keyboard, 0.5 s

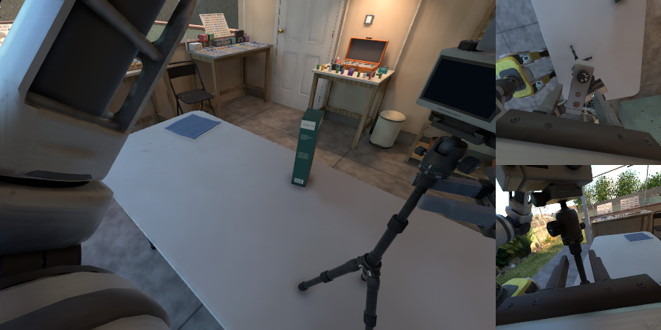R 249 212 215, -93 4 38, 38 0 93, 38. L 241 24 219, 0 100 0, 92 0 38, 58. Base. Camera 623, 0 61 79, 100 0 0

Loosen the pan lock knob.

R> d56 r44 s9 k4 q1 l3 L> a26 r11 w54 k7 e14 l9
